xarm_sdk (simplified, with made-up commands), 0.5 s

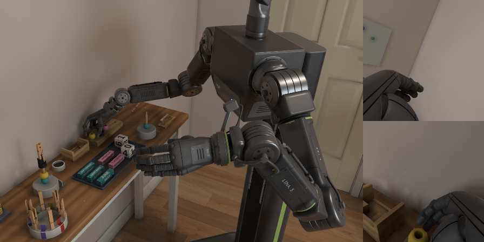R 516 -400 42, 29 48 -83, 86 -51 0, 34, tips 12 16 104, 20 63 105, 6 62 105, -9 34 55, -18 33 50. L 452 348 450, 54 -76 -37, -84 -51 -17, 81, tips 13 10 103, 18 -89 104, 3 -89 105, -11 -90 102, -24 -88 86. Base. Camera 614 921 853, -30 -81 -49, -95 32 5
right.set_servo_cartesian([516.4, -399.9, 42.4, 179.8, -34.2, 59.6])
right.set_gripper_position(355)
right.move_thumb(12.5, 16.4, 104.2)
right.move_index(20.3, 62.8, 105.4)
right.move_middle(5.7, 62.4, 105.2)
right.move_ring(-8.6, 34.3, 55.4)
right.move_little(-17.7, 33.1, 50.2)
left.set_servo_cartesian([451.6, 347.8, 450.3, -155.0, -65.8, -81.7])
left.set_gripper_position(850)
left.move_thumb(12.6, 10.3, 103.3)
left.move_index(17.8, -89.0, 104.3)
left.move_middle(3.3, -89.5, 105.3)
left.move_ring(-10.6, -90.1, 102.1)
left.move_little(-23.6, -87.9, 85.7)
base.move(0.0, 0.0, 0.0)

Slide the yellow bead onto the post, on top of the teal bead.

right.set_servo_cartesian([516.6, -399.4, 39.3, 179.8, -34.1, 59.6])
right.set_gripper_position(357)
right.move_thumb(12.4, 16.5, 104.2)
right.move_middle(5.7, 62.6, 105.1)
right.move_little(-17.4, 33.1, 50.3)
left.set_servo_cartesian([451.3, 347.6, 450.4, -154.9, -65.8, -81.8])
